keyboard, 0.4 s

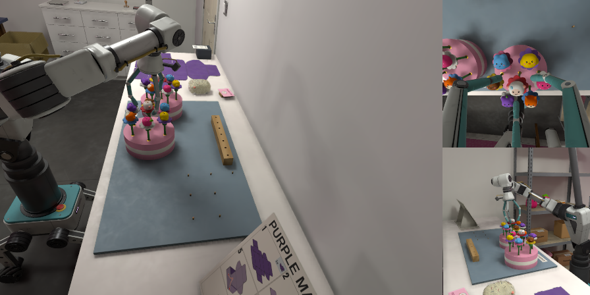R -220 454 793, -14 98 12, -42 5 -91, 74, tips 0 -43 199, 38 22 200, -37 22 200. Base. Camera 652, 7 62 78, 99 -11 0

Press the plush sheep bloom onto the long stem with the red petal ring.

> a1 r45 x1
